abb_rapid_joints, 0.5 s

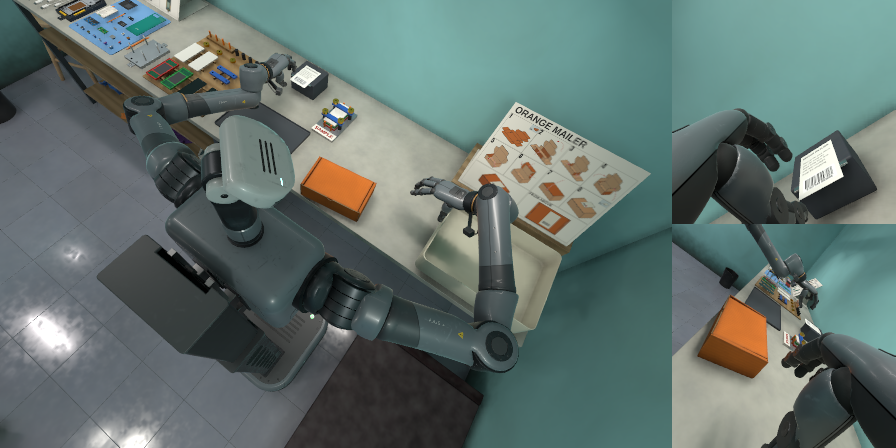R joints 33 84 -29 105 132 -64 -62, 525 -256 967, 6 25 -97, 17 95 26, 96, tips 16 -13 122, 29 106 124, 6 107 125, -18 107 121. L joints 25 78 -42 91 7 -24 82, 697 451 942, 51 7 -86, -85 -13 -51, 45, tips 17 -16 124, 26 -78 125, 6 -78 125, -13 -40 67. Torso joints 615. Base. Camera -78 -239 1775, 41 19 -89, 58 -81 10
T_ROB_R: MoveAbsJ [33.5,83.8,-28.7,104.8,132.0,-63.5,-62.2], vmax, fine, tool0;
T_ROB_R: g_MoveTo 96.0;
T_ROB_R: Set_thumb [16.4,-12.8,121.8];
T_ROB_R: Set_index [29.0,105.6,123.6];
T_ROB_R: Set_middle [5.6,106.8,124.7];
T_ROB_R: Set_ring [-18.0,107.1,121.0];
T_ROB_L: MoveAbsJ [25.4,77.9,-41.9,91.3,6.5,-24.0,81.8], vmax, fine, tool0;
T_ROB_L: g_MoveTo 45.1;
T_ROB_L: Set_thumb [16.6,-16.5,123.9];
T_ROB_L: Set_index [26.4,-77.9,124.6];
T_ROB_L: Set_middle [5.6,-78.1,124.7];
T_ROB_L: Set_ring [-13.1,-40.1,66.5];
Set_torso [614.7];
Set_base [0.0,0.0,0.0];

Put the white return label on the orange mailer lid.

T_ROB_R: MoveAbsJ [33.5,83.8,-28.8,104.7,132.0,-63.5,-62.3], vmax, fine, tool0;
T_ROB_R: Set_thumb [16.5,-13.1,121.9];
T_ROB_R: Set_index [28.6,106.0,123.9];
T_ROB_R: Set_middle [5.6,107.0,124.6];
T_ROB_R: Set_ring [-17.7,107.4,121.0];
T_ROB_L: MoveAbsJ [13.7,44.4,-13.6,73.7,-38.2,-10.4,86.6], vmax, fine, tool0;
T_ROB_L: g_MoveTo 28.6;
T_ROB_L: Set_thumb [17.6,-29.8,122.1];
T_ROB_L: Set_index [25.9,-69.8,124.2];
T_ROB_L: Set_middle [5.6,-69.9,123.6];
T_ROB_L: Set_ring [-13.1,-40.5,65.4];
Set_base [-0.1,0.0,0.0];
